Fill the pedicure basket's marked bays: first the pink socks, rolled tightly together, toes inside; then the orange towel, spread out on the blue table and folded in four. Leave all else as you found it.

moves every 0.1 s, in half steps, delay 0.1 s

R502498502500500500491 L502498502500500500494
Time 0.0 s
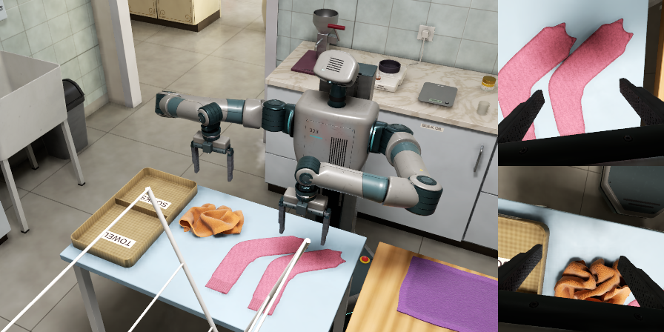C536 R469787633500600500592500460128e423746700 L545785547500600500592500460128e628730534

R521500485500518498500 L510496488494504512500
R552506458500548498491 L522490469488508529494
R579510433501574496500 L534486449481512545500
R597512419501588496491 L541484437477516552494
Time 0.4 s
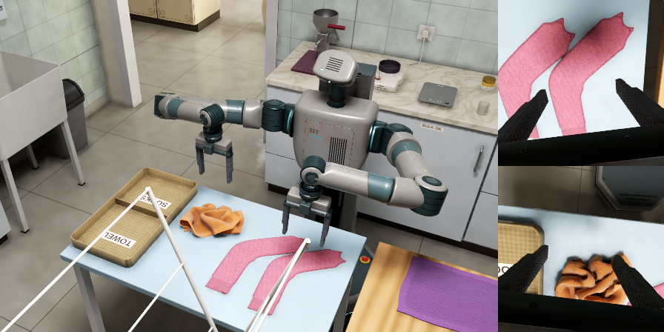C536 R474788628501600500582499443109e422745691 L547784543488599495590508457116e638732533

R602512416501594496500e507478357 L543482435473516553500
R602512418503596495491 L543478437468516550494
R601512418503596495500 L543476437465514547500
R600512416503596495490 L545476437464512543494
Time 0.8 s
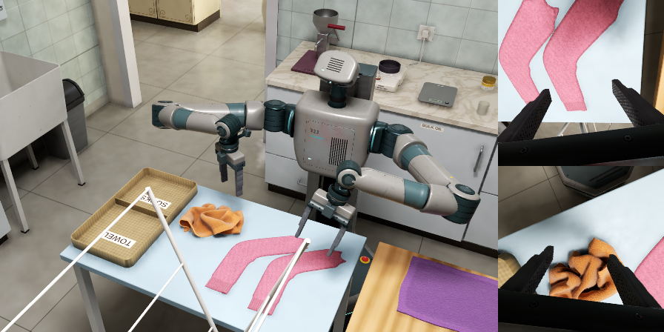C536 R488790616503600500549499413091e423742673 L552782533463592484582523448104e656738534

R600514416503596497500 L547478436464510539500
R600514416504596499491e549476360 L549476436463510537493
R600514416504598499500e558476364 L549476436462508533500
R600512416504598501491e565472369 L549476436462508531494
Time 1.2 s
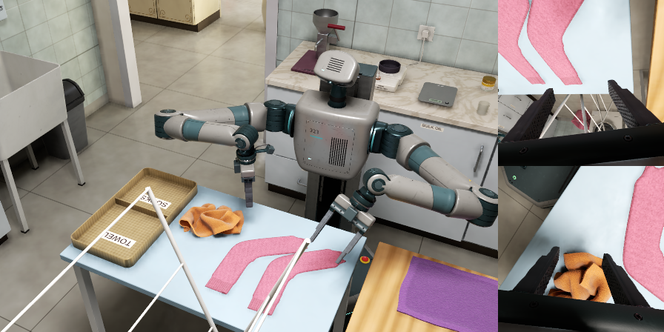C536 R506793601504600501491502400072e432737644 L561778521442575468572529437091e682748541

R598514417502598502500e571476376 L550476438461508527500
R598514417502596502491e578476380 L552474437461506525494
R596514417503596503500 L552474439460506523500
R596514417503596503493 L552474439460506521494
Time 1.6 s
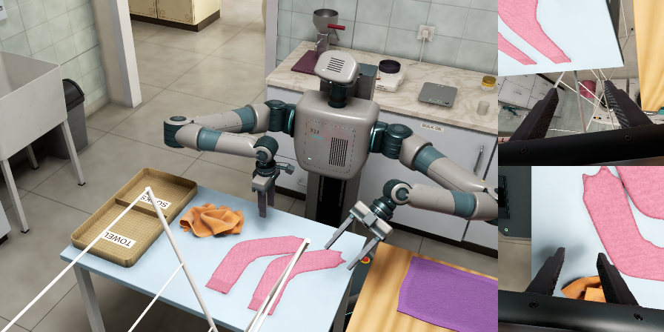C536 R520795589504600502447503415054e441734629 L567775512432559458566525429079e694753547

R591518420501596504500 L552476439457506518500
R584524428499596504496 L554476439456504516494
R570534439497594505500 L552476439456504514500
R555544453497592505500 L552474441456502512493
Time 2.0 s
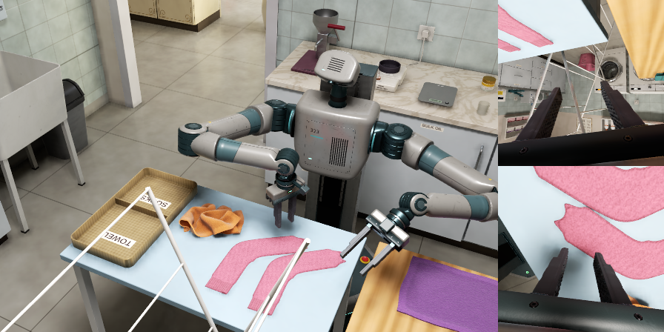C536 R534798576502600502411502454043e455731612 L576771502425541448561514422067e707757555

R536558467497574503500e542516460 L552474441453502510500
R518570482 L552474441453502509500
R509564494498522500500 L543480454460502505500
R502542500 L527486473
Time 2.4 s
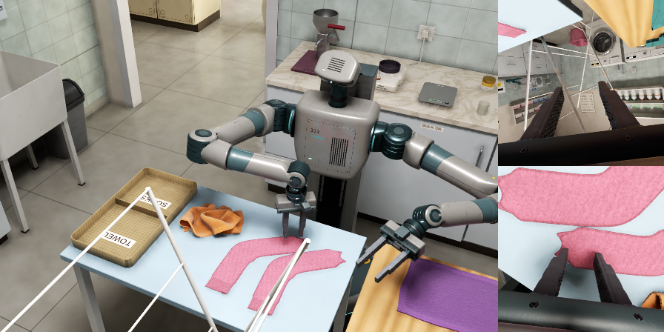C536 R540809571500600500400500491043e463735604 L585767491422521441560496420060e716761564

R500518502
hold
hold
hold
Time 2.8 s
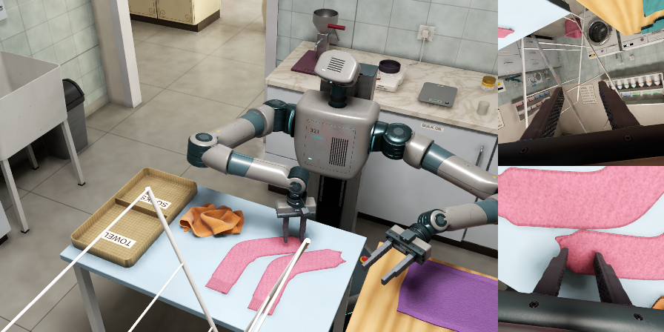C536 R541812571500600500400500492043e463736604 L587767490422518440560492420060e717761565

hold
L498498502
R499498504 L497496505
R499496504
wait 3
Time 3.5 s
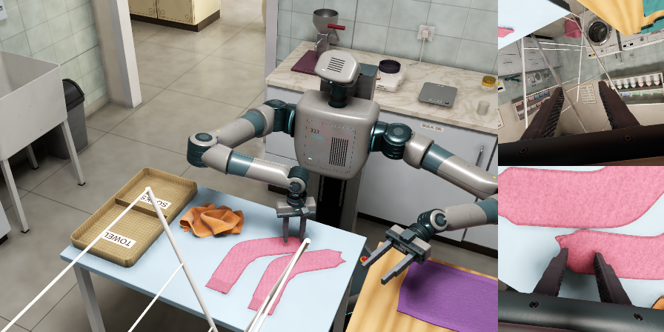C536 R541812571500600500400500492043e463736604 L587766490422518440560492420060e717761565

hold
R499506504
R497516505500498500500
R497526507
R497530507
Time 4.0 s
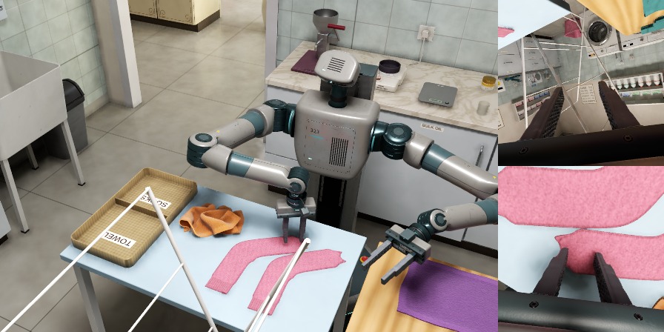C536 R540814571500600500400500491043e463737604 L587766490422518440560492420060e717761565

R497526507
R499520504
R498512502
R500510500
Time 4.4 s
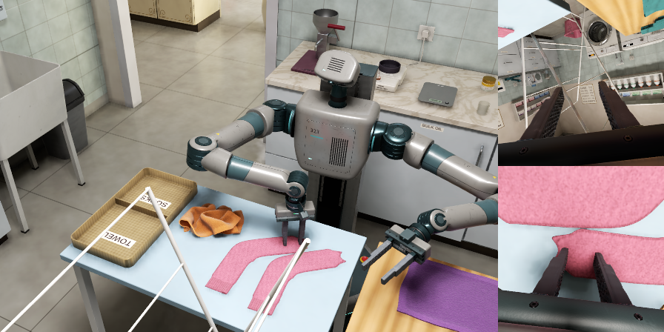C536 R540817572500600500400500491043e462740603 L587766490422518440560492420060e717761565

R500508500
R500508500500500500489
hold
R500506500500500500490
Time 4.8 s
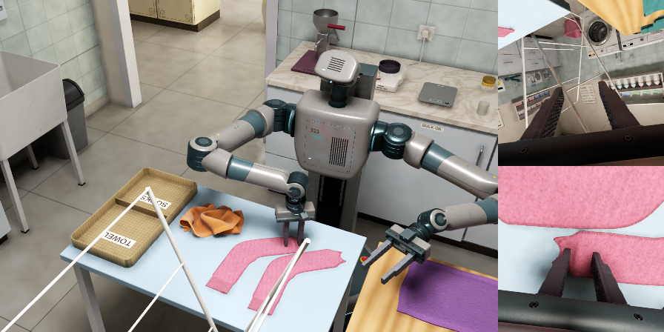C536 R540818571500600500400500491033e463740603 L587766490422518440560492420060e717761565

R500504498500500500490
R500504498500500500490
R499504496500500500490
R500504498500500498492
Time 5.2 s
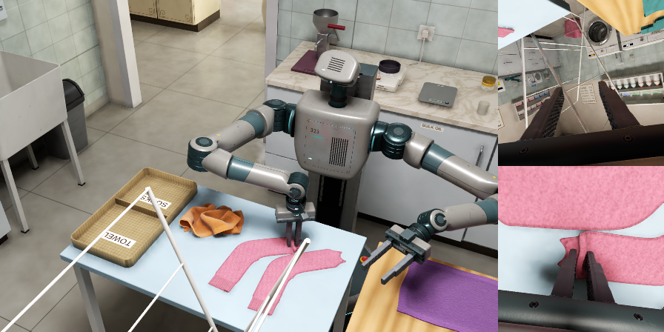C536 R540818571499600500400499491013e463740603 L587766490422518440560492420060e717762565

R500504498500500498493
R500504498
R500504498
hold
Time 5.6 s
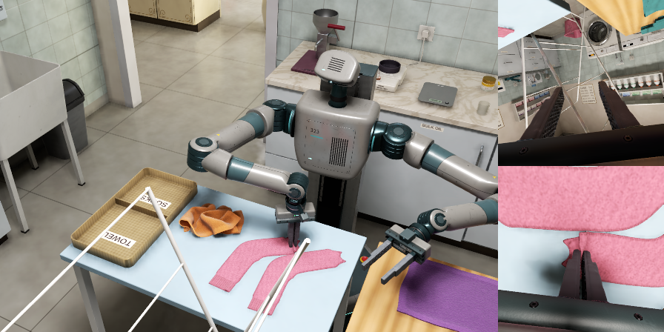C536 R540818570500600500400500491004e463740603 L587766490422518440560492420060e717761565

hold
R500498500 L498498502500502502500
R509466494 L497496505499506504500
R518428490 L497496505498510511500
R529400483 L497492507497514513500
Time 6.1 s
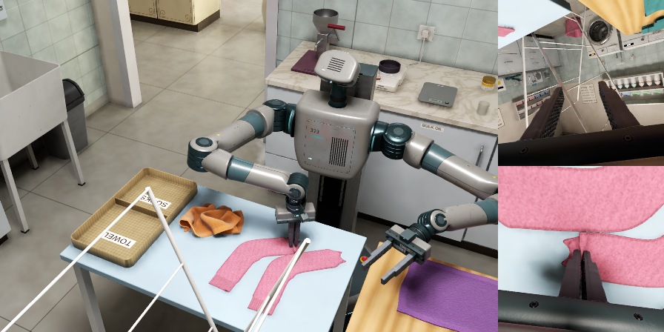C536 R541816570500600500400500491004e464738602 L587766490421517441558493419060e717762565

R537394482 L497492507497516515500
R550416468500496500500 L495492507497518515500
R564446455500494500500 L495494507498518517500
R577482440500492500500 L495494507496518517500
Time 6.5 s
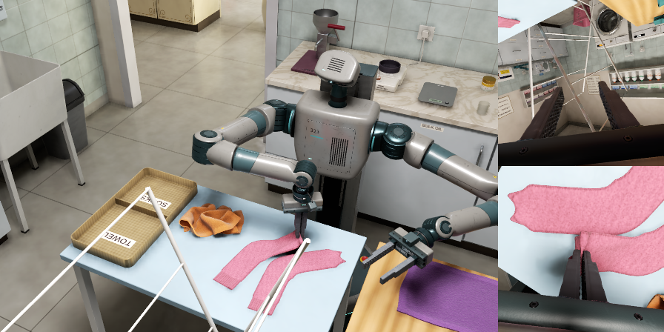C536 R547801565500600500400500490004e471730599 L586765491415510448551496414060e718762566

R588508433498492500500 L497494507496518517500
R587532440498492500500 L497492507496518517500
R580548455498494500500 L497492507496518517500
R566562475 L496492509495518515500
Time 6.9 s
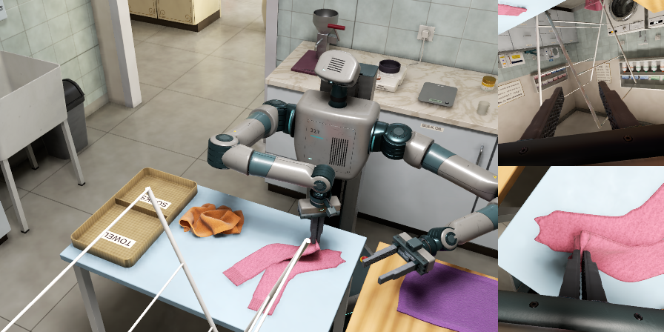C536 R561802555500600500401500486004e486732590 L586765491410500457543499410060e718761566

R556572492 L496492509495518515500
R539566500 L496492509495518515500
R528554504498500498507 L496494511495518515500
R515536503
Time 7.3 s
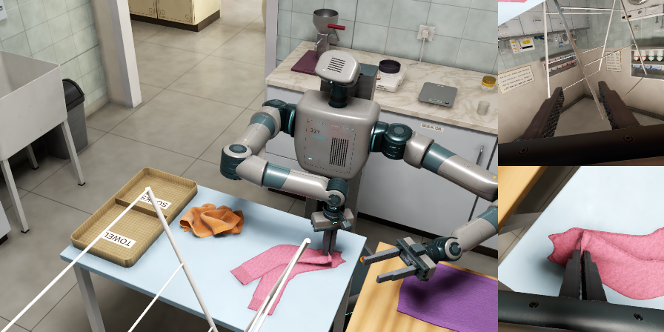C536 R570813553499600500401499485006e493739586 L586764492406491466534500406060e717760565

R507522505500500498518
R501512504500500500500
R499506504500500500519
hold
